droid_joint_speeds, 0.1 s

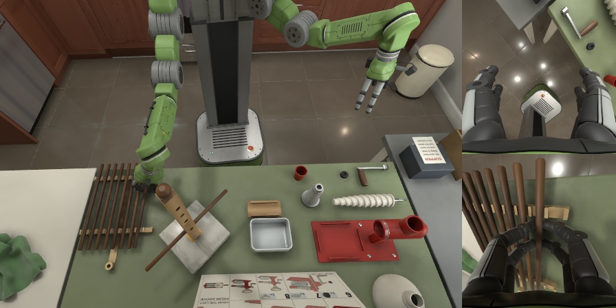R joints 7 17 27 51 120 115 48, 568 -352 27, -3 -38 -93, 7 92 -38, 8, tips 19 -11 147, 18 13 147, -18 11 148, -18 -13 147. L joints 43 -21 84 60 124 143 -144, 402 488 210, 15 13 -98, 71 -71 2, 126, tips 18 74 147, 18 -74 147, -18 -74 147, -18 74 147. Torso joints 692. Base. Camera 953 -60 854, -50 4 -86, 11 99 -2

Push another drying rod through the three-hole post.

[0.00, 0.00, 0.00, 0.00, 0.00, 0.00, 0.00, 1.00, 0.000, 0.000, 0.000, 0.000, 0.000, 0.000, 0.000, 0.000, 0.000, 0.000, 0.000, 0.000, 0.00, 0.00, 0.00, 0.00, 0.00, 0.00, 0.00, 0.00, 0.000, 0.000, 0.000, 0.000, 0.000, 0.000, 0.000, 0.000, 0.000, 0.000, 0.000, 0.000, 0.000, 0.000, 0.000, 0.00]
